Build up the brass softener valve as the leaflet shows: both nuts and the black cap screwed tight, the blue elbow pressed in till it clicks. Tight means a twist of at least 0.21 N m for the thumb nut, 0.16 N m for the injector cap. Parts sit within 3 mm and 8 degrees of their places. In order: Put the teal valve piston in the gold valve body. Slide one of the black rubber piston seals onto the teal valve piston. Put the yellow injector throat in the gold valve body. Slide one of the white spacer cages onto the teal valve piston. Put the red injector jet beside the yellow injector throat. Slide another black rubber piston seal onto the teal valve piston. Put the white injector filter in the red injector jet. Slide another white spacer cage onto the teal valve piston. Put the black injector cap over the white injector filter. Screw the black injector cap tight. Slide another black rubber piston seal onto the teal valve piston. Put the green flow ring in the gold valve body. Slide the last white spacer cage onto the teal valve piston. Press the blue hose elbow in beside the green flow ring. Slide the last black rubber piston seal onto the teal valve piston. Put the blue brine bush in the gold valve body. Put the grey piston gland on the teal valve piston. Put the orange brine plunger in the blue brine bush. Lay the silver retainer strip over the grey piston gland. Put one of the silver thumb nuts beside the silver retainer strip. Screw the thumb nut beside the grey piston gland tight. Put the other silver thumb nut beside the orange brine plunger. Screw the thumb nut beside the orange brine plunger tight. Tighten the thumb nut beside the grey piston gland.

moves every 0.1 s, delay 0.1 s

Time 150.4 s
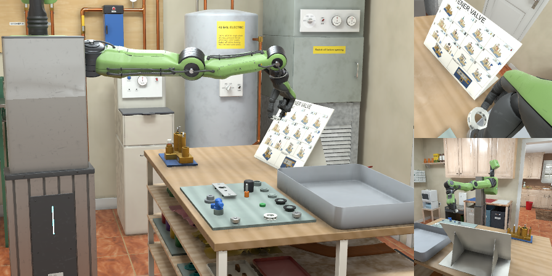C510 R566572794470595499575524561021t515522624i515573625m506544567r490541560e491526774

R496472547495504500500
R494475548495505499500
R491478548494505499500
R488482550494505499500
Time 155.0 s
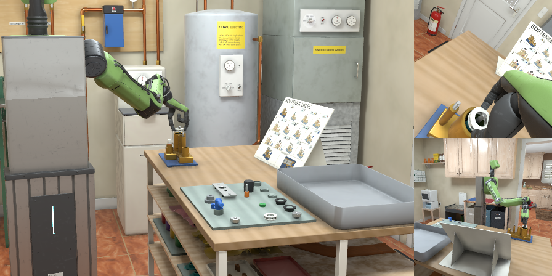C510 R475606907499600500598500522021t514522624i515573625m506544567r490542559e448569828

R501503500
R500505500t502506499
R500505500500500500500
R500505500t501504500i501496500
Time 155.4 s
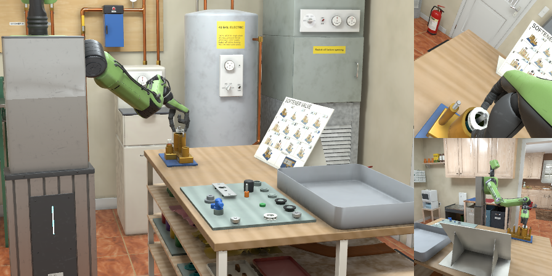C510 R475608907499600499597501522021t514522624i515573625m506544567r490542559e448570828

Rt499501500i500499500
Rt499499500i500501500
Rt499498500i500502500
Rt500497500i500503500
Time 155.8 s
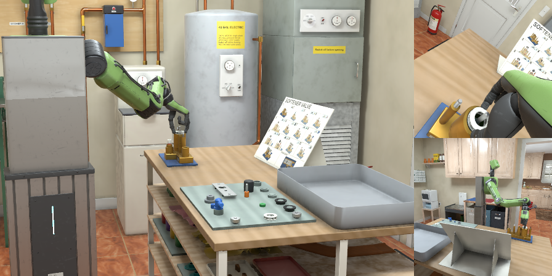C510 R475609907499600500597501522023t514521625i515574625m506544567r490542559e447570828

Rt500496500i500504500
Rt500495500i500503500m500500503r500499503
Rt501496500m500500505r500499505
Rm500500506r500499505
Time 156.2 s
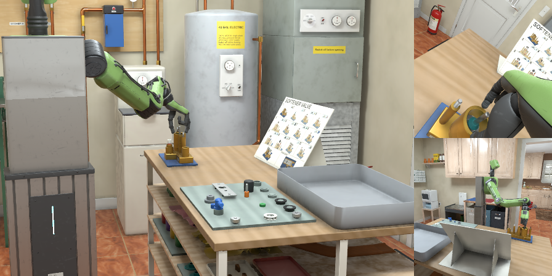C510 R475609907499600500597501522028t514517625i515578625m506544567r490542559e447570828

Rr500499504
hold
Rm500500501
Ri500501500r500500501
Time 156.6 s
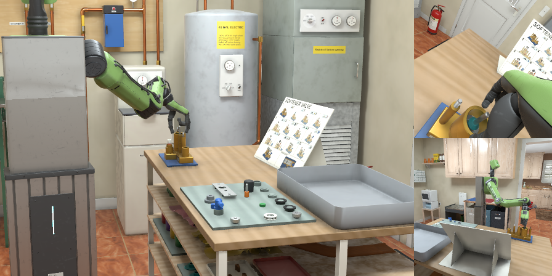C510 R475609907499600500597501522031t515515625i515579625m506544574r490540566e447570828

Rm500500501
hold
R499499500
R499493500
R499485499500501500500t500501500i500499500
R497475495500500498500t500506500i500495500m500500499r500500499
R491471490499498497500t500501500i500499500m499500500r500499500
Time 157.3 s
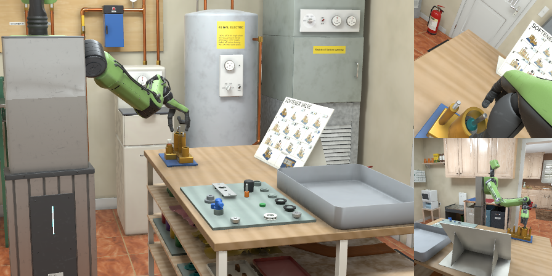C510 R475605907499600499598501522030t515516625i515578625m506544574r490540566e448569828

R478480483499495496500m500499500r500500501
R467493479498494497500i500501500m500500501r500500501
R468504481498494498500
R476509487499495500500
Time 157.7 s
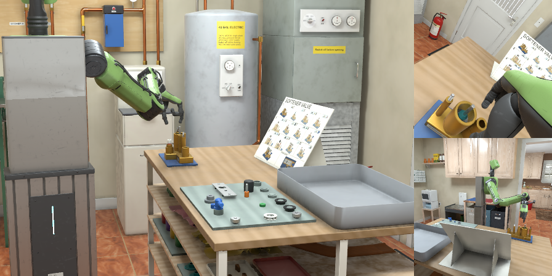C510 R467598901505600499596496528029t515517625i515577625m506543574r490540566e450572824

R486508493
hold
hold
hold
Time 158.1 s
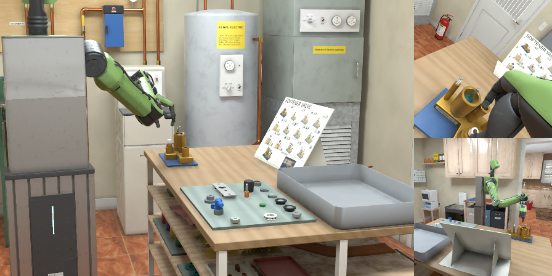C510 R460600897505600498595496532029t515516625i515577625m506544575r490540566e449576821

hold
B500500499
B500500494
B500500486
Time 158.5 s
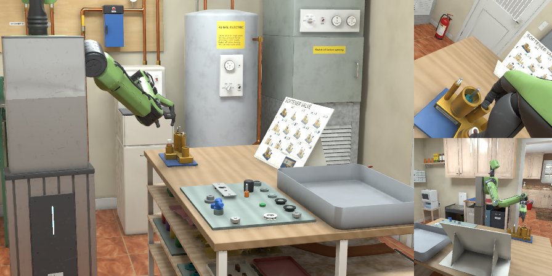C510 R461600897505600498595496531029t515516625i515577625m506544575r490540566e450576821

R500500500 B500500475
B500500465
R501500499 B500500455
B500500447
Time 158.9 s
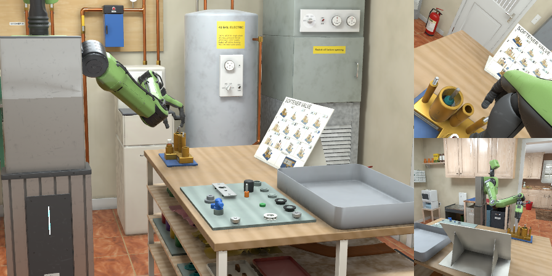C510 R476600888505600497598496522029t515516625i515577625m506544575r490540566e457576813

R501500499500500500500 B500500440
B500500434
B500500428
B500500423
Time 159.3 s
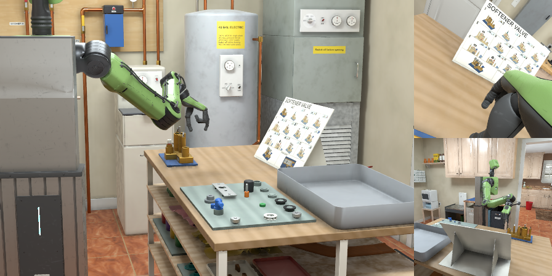C510 R503600865504600496600496503029t515516625i515577625m506544575r490540566e470576795

B500500420
R500499499 B500500419
B500500418
B500500419
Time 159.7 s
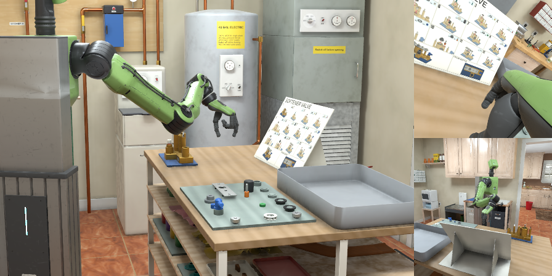C510 R530600830503600495598496479029t515516625i515577625m506544575r490540566e481576770

B500500421
B500500425
B500500429
B500500435
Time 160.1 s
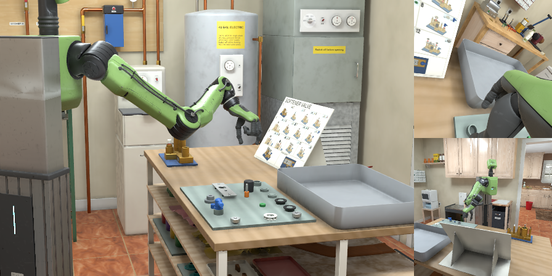C510 R545600796502600495591496460029t515516625i515577625m506544575r490540566e485576750

B500500442
B500500451
R499500501 B500500460
B500500469
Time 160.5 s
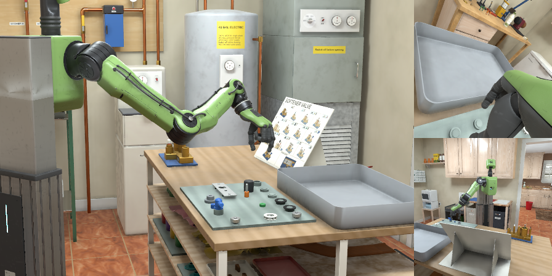C510 R552600765501600495583496444029t515516625i515577625m506544575r490540566e485576728

B500500479
R500499501 B500500489
hold
hold
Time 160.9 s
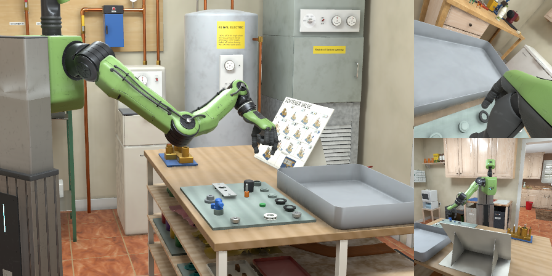C510 R553600758501600495580496441029t515516625i515577625m506544575r490540566e485576723

R499501501 B500500500
R496507503500499500500
R491515507501497500500
R486524510501495500500
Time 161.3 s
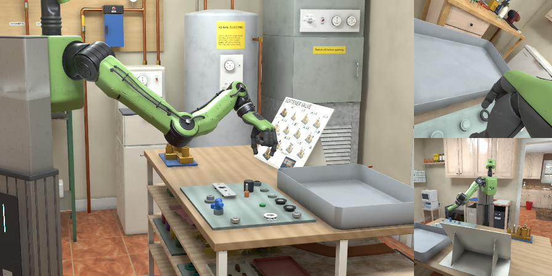C510 R552603759501600496582497442029t515516625i515577625m506544575r490540566e483578723

R483529511502494500500
R481531512502494501500
R482529511502494501500
R485524508502495501500
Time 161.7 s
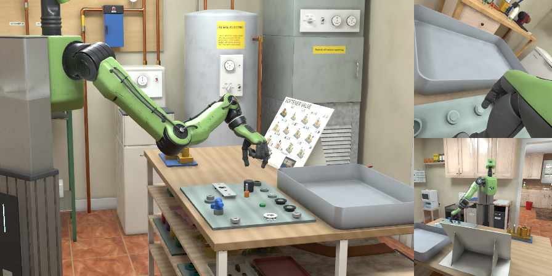C510 R544616764500600498586499450029t515516625i515577625m506544575r490540566e477584721

R489518506502496500500
R494510504
hold
R500500501
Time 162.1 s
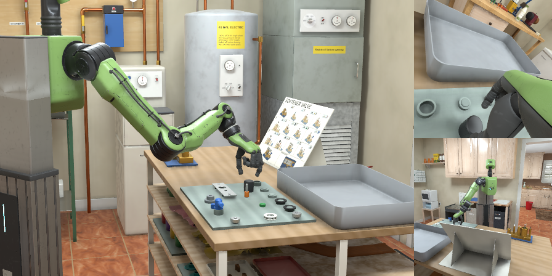C510 R541621766500600500588500453029t515516625i515577625m506544575r490540566e474587719

hold
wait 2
R500508499500499500500
R501516498500497500500
R500516497500497500500
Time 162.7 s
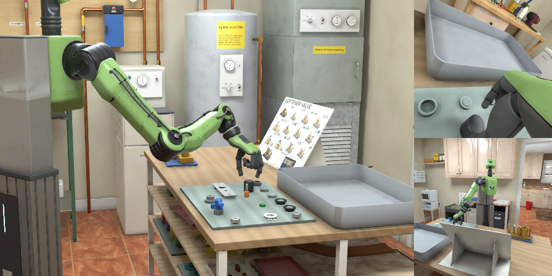C510 R541624765500600500589500455029t515516625i515577625m506544575r490540566e473588719

R500512498500498500500
R500509499500498500500
R500507499
hold
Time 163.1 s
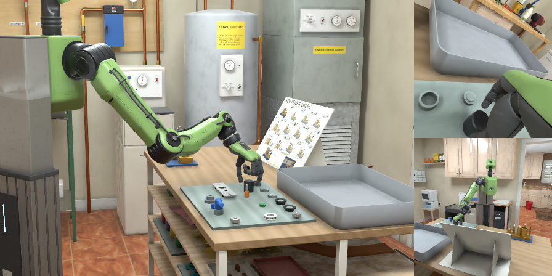C510 R541628765500600500590500457029t515516625i515577625m506544575r490540566e472588718

hold
Rt500505500i500496500
Rt500506500i500495500
Ri500495500
Rt500505500i500495500
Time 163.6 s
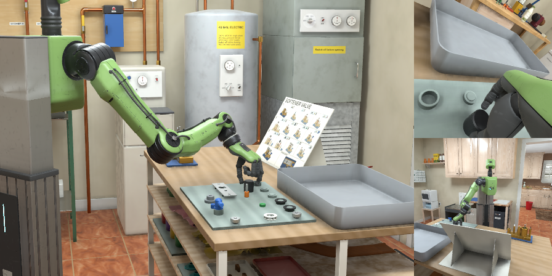C510 R541629764500600500590500457023t515521625i515573625m506544575r490540566e472589718

Rt500504500i500495500
Rt500505500i500495500
Rt500501500i500499500
Rt500505499i500495499m500500498r500500498
Rt501506498m500500497r500500497
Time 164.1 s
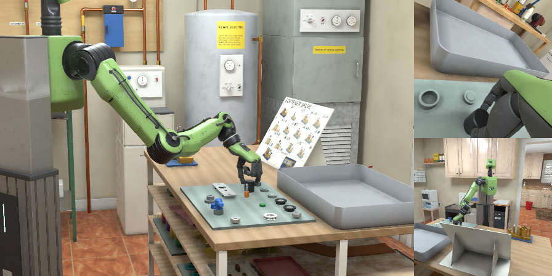C510 R541629764500600500590500457018t515524625i515570626m506544575r490540566e472588718

Rt501507498i501493498m500500497r500500497
Ri501493499m500500497r500500497
Rt500506499m500500497r500500497
Rm500500497r500500497
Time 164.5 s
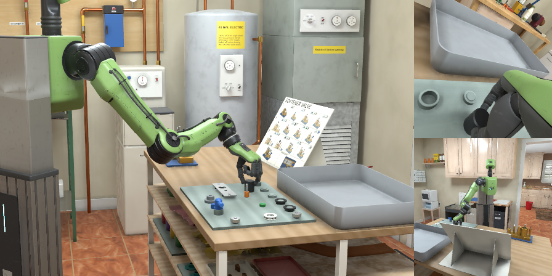C510 R541629764500600500590500457017t515525624i515569625m506544571r490540562e472588718

R500499500m500500497r500501498
R500492501500502500500
R499483503500503500500
R497475512500498500500
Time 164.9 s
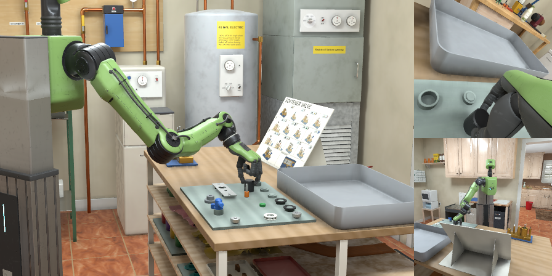C510 R541626765500600500590500456017t515524624i515569626m506544567r490541560e473588718

R494469523500491500500
R491465530500486500500
R491464531500485500500
R491469526500487500500t501507499m500500499r500501499
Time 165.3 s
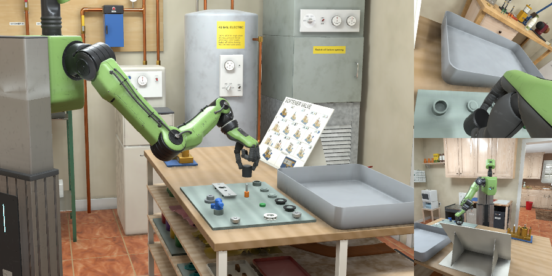C510 R539615773500600500594500466017t515524624i515569626m506544567r490541560e474587723

R493477519500490500500
R496488510
R499495504
hold
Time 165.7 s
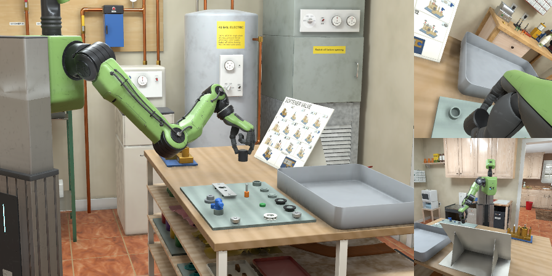C510 R536605781500600500598500480017t515525624i515569626m506544566r490542559e475586728

hold
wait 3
R500501501
hold
hold
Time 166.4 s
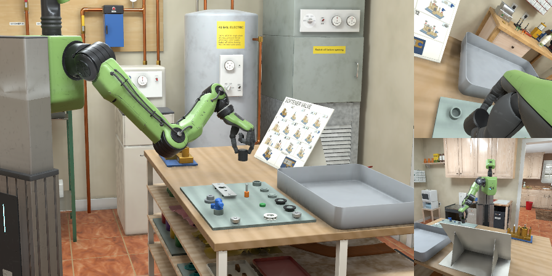C510 R537605781500600500598500480017t515525624i515569626m506544566r490542559e475586729

hold
B500500503
B500500511
B500500523
B500500536
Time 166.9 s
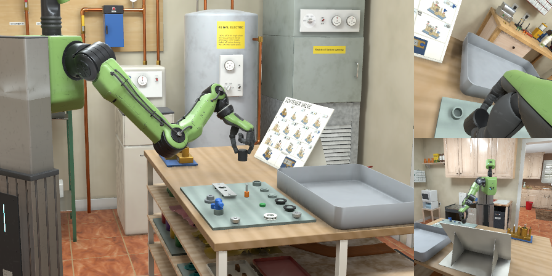C510 R536605784500600500598500482017t515525624i515569626m506544566r490542559e475586732

R499500502500499500500 B500500547
B500500557
B500500565
B500500571
